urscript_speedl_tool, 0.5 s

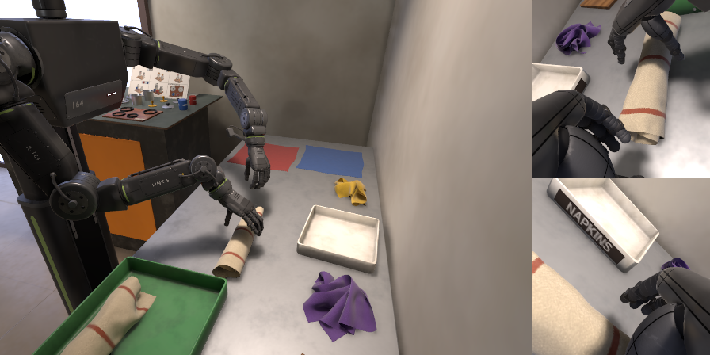R -51 519 672, 4 100 -1, 97 -4 -26, 81, tips 13 -11 103, 17 87 105, 4 90 105, -11 91 102, -24 88 86. L -40 471 838, -25 96 7, -48 -19 86, 32, tips 13 -17 104, 18 -61 105, 3 -62 105, -10 -62 102, -23 -64 92. Base. Camera 1383, 1 48 88, 100 -3 0

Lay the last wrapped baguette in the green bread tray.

speedl(in_tool([-0.001, -0.001, 0.063, 0.00, 0.00, 0.00]), a=5) # right
rq_move(0) # right
set_thumb([0.000, 0.000, 0.000]) # right
set_index([0.000, 0.000, 0.000]) # right
set_middle([0.000, 0.000, 0.000]) # right
set_ring([0.000, 0.000, 0.000]) # right
set_little([0.000, 0.000, 0.000]) # right
speedl(in_tool([0.000, 0.000, 0.000, 0.00, 0.00, 0.00]), a=5) # left
rq_move(154) # left
set_thumb([0.000, 0.000, 0.000]) # left
set_index([0.000, 0.000, 0.000]) # left
set_middle([0.000, 0.000, 0.000]) # left
set_ring([0.000, 0.000, 0.000]) # left
set_little([0.000, 0.000, 0.000]) # left
set_base([0.000, 0.000, 0.000])
